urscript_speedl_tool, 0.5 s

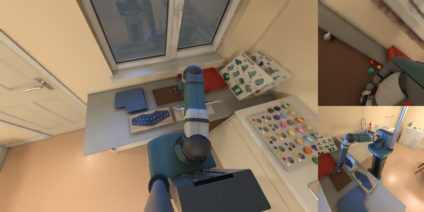R 184 913 701, 0 100 0, 9 0 100, 3, tips 15 34 124, 16 60 125, 7 44 68. Base. Camera 933, 0 86 51, 100 0 0

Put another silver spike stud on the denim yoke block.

speedl(in_tool([0.048, -0.059, -0.101, 0.00, 0.00, -0.08]), a=5)
rq_move(255)
set_thumb([0.000, 0.005, -0.001])
set_index([0.000, -0.003, -0.001])
set_middle([0.000, 0.000, 0.000])
set_base([0.000, 0.000, 0.000])
